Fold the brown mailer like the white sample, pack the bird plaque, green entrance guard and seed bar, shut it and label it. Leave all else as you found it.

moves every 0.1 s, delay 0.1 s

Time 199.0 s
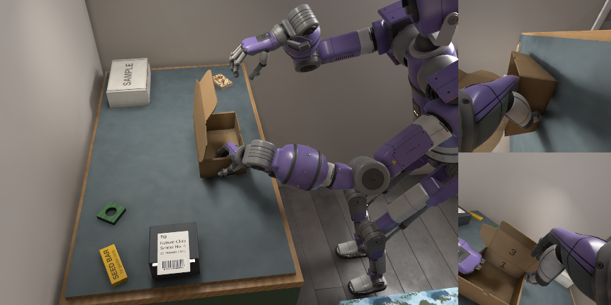C543 R512661506467594496407466486034t515522624i521572625m504571625r488572621e569678562 L496723466439579499503501400003t516465623i520447625m505447625r487448622e594694433

R481525494e502505508
R486529498
R490526499
R493516499
R496508499
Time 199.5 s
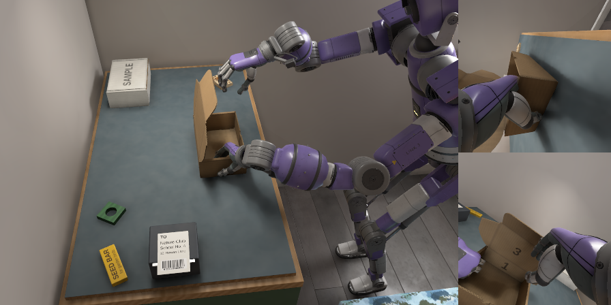C543 R505672503466594496407466486034t515522624i521572625m504571625r488572621e570680564 L496723466439579499503501400003t516465623i520447625m505447625r487448622e594694433

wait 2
R499501500i500499500
Rt500504500i500495500m500495500r500496500 Lt498463479r501504498
hold
Rt500504500i500495500m500495500r500496500
Rt500504500i500495500m500495500r500496500
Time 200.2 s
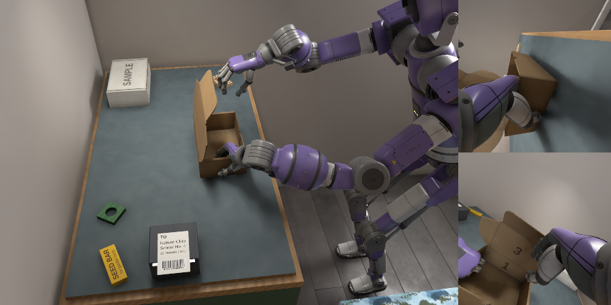C543 R504674503466594496407466486028t515525624i521568625m504568625r488569621e570681564 L496723466439579499503501400003t516465623i520447625m505447625r487448622e594694433

Ri500495500m500495500r500496500
Rt500504500i500495500m500495500r500496500
Rt500504500i500495500m500495500r500496500
Rt500504500i500494500m500495500r500496500
Rt500504500i500494500m500495500r500496500
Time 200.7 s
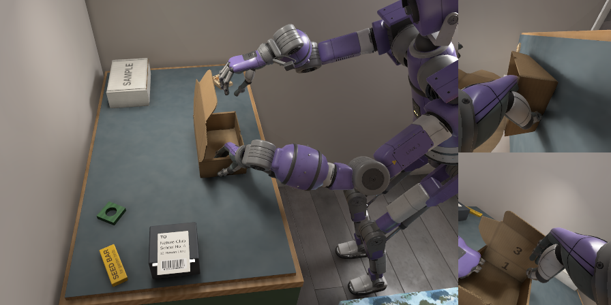C543 R504674503466594496407466486014t515531624i521560626m504560625r488563621e570681564 L496723466439579499503501400003t516465623i520447625m505447625r487448622e594694433

Rt500504500i500494500m500495500r500496500
Rt500504500i500494500m500495500r500496500
Rt499504500m500495500r500496500
Rt499504500r500496500
Rt500504500r500496500
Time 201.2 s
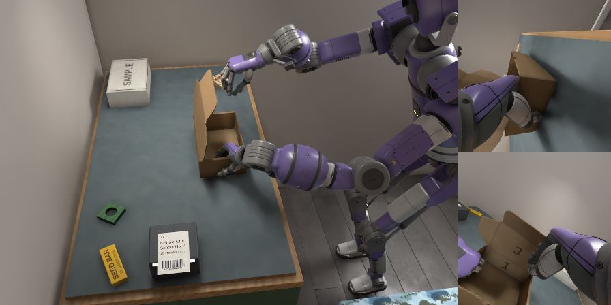C543 R504674503466594496407466486000t515537624i521552626m504552626r488556621e570681564 L496723466439579499503501400003t516465623i520447625m505447625r487448622e594694433

Rt500505500r500496500
Rt500501500
Rt501505498i500496498m500498499
Rt501507498i500495498
Rt501509497i499495498m500498499
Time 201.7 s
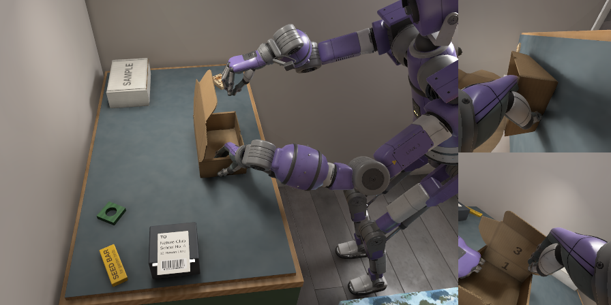C543 R504674503466594496407466486000t515540624i521551626m504550625r488551621e570681564 L496723466439579499503501400003t516465623i520447625m505447625r487448622e594694433

Rt500504499i499497499m500500499
R499500500499500503500
R499500500499500507500t501503499m500499500
R501503500498500513500m500499500
R504508500497500518500
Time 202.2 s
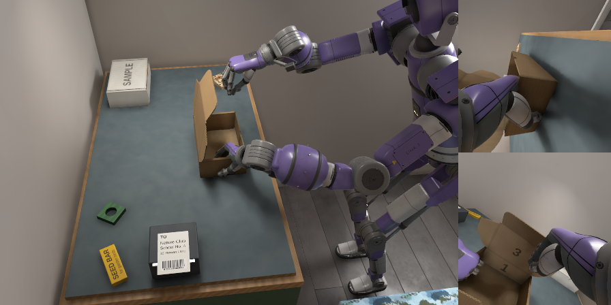C543 R504673503461592495409461487000t515541624i521551626m504550625r488551621e571682565 L496723466439579499503501400003t516465623i520447625m505447625r487448622e594694433

R506513501497500522500
R506516501497500523500
R505518501496500524500e523529520
R504519501496500524500
R501519500496500523500
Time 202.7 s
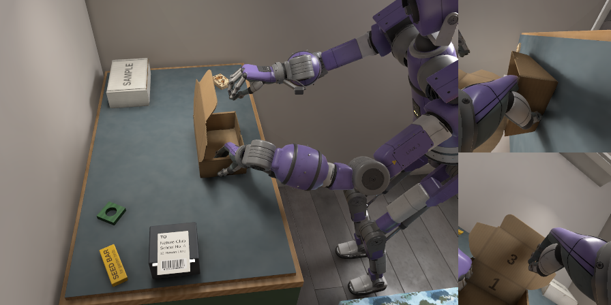C543 R506679503428569490432428490000t515541624i521551626m504550625r488551621e581697574 L496723466439579499503501400003t516465623i520447625m505447625r487448622e594694433

R498521499496500524500t501503499i500497499
R497519499497500520500
R497515499499500515500
R497509500499500509500
hold
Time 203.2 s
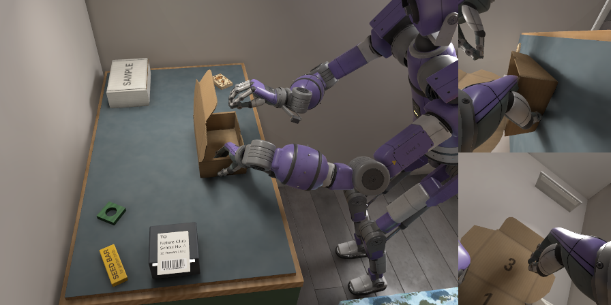C543 R505686503408537487463407495000t515541624i521551626m504550625r488551621e593710576 L496723466439579499503501400003t516465623i520447625m505447625r487448622e594694433

R498501500
hold
hold
R499504500500500502500t501501499i500499499m500502500r500502500
R499510499499500505500t500494500i500508501m500509501r499508501
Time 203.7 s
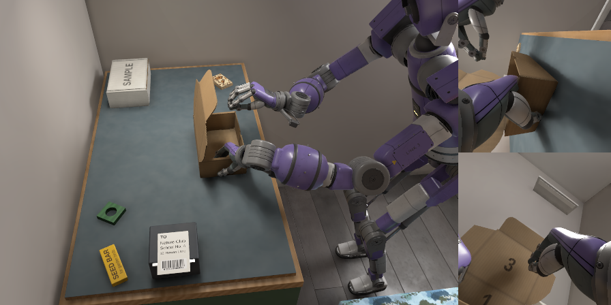C543 R505687503407534487467406495000t515541624i521551626m504550625r488551621e593710576 L496723466439579499503501400003t516465623i520447625m505447625r487448622e594694433

R497517498499500508500t500488500i500509499m500515500r500514500e505505497
R494522498499500511500t500487500i500516500m500514500r500510500e503504494
R492519497499500510500i500511500m500509500r500509500
R492512497499499506500t500496500r500505500
R497502500
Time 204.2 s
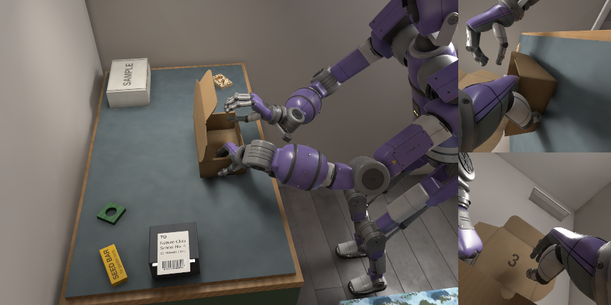C543 R503695502403518486482402497024t515527624i521567626m504567625r487566622e595713574 L496723466439579499503501400003t516465623i520447625m505447625r487448622e594694433

R506492502
R514488505
R519488510
R523492515
R523497518
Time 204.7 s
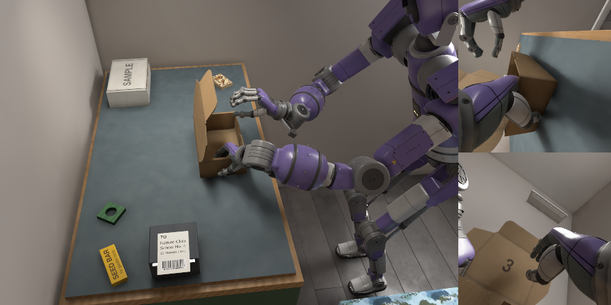C543 R509691505403517485483402497026t515527624i521567626m504567625r487568622e597713577 L496723466439579499503501400003t516465623i520447625m505447625r487448622e594694433

R520500517
R514500513
R508500507
Re500498503
R499501500
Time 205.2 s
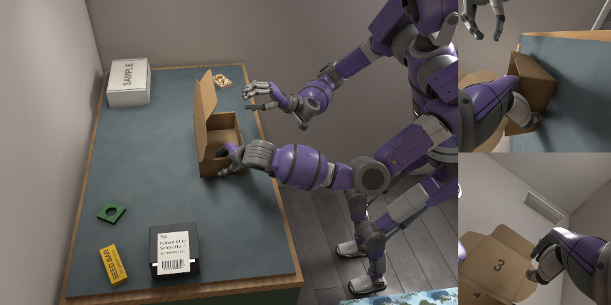C543 R517690512403518485483402497026t515527624i521567626m504567625r487568622e604714586 L496723466439579499503501400003t516465623i520447625m505447625r487448622e594694433

hold
Rt500499501m500501500
R497494500501501495500t500496501i500504500m500504500r500504500
R494483500502501487500t500496500
R491472499502501480500e479486499
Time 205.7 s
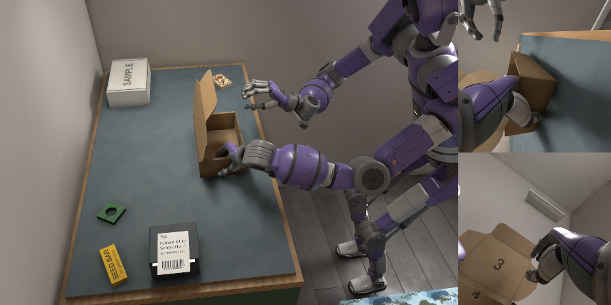C543 R517688512404523487477403496031t515524625i521570626m504570625r487570622e603714586 L496723466439579499503501400003t516465623i520447625m505447625r487448622e594694433

R489467498503500476500e467476496
R488464497504500473500
R486460497505500469500e457466475
R484455497506499464500e450453463
R481451494506499462500e447433459
